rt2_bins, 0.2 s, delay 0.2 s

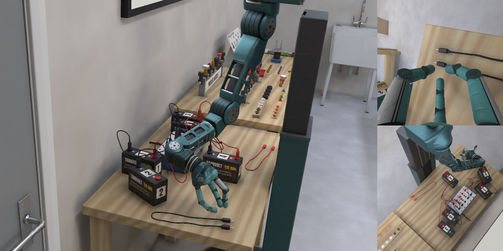R 86 373 57, -58 13 -80, 77 -22 -59, 27, tips 0 -22 152, 18 11 152, -19 11 152. Base. Camera -135 1632 888, 25 -89 -39, -95 -29 6

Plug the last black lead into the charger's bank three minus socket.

0 128 128 128 128 128 128 209 128 128 128 128 128 128 128 128 128 128 128 128
